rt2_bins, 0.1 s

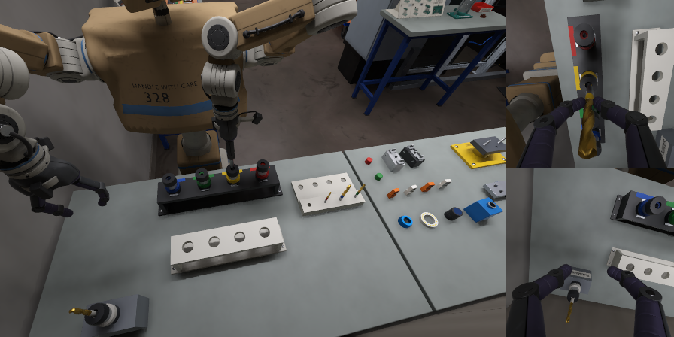R 417 -210 291, 0 0 -100, -21 98 0, 50, tips 0 -34 146, 0 33 147. L 275 124 235, 0 1 -100, 100 -4 0, 8, tips 0 12 146, 0 -13 146. Base. Camera 702 96 738, -58 13 -81, 19 98 2

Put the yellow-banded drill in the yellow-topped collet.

0 128 128 128 128 128 128 153 128 128 128 128 128 128 128 128 126 128 129 128 255 128 128 128 128 128 128 128 128 128
